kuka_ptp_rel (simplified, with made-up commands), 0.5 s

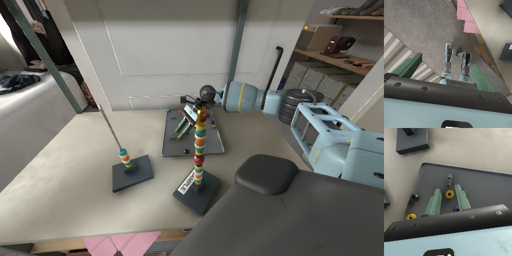R joints 101 66 -82 85 -57 61 -69, 560 -335 39, 18 65 -74, 96 -26 1, 31. L joints 154 48 -85 128 129 -99 84, 318 181 287, 0 0 -100, 0 -100 0, 110. Torso joints 391. Base. Head -43 40. Camera 182 -58 463, 56 -52 -65, -68 -73 0

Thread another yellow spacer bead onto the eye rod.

R: PTP_REL {A1 -1.77, A2 -0.55, A3 -0.12, A4 -0.63, A5 0.02, A6 -1.40, A7 -1.32}
